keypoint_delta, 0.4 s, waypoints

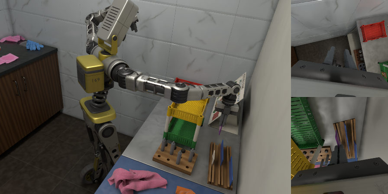R 480 750 1007, -5 99 -16, 96 0 -27, 3. L -42 496 1765, 31 91 28, 67 0 -74, 30. Base. Camera 936, 4 52 85, 100 -9 0

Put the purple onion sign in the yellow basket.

R498413537505500500495500500 L500501500 B500500500
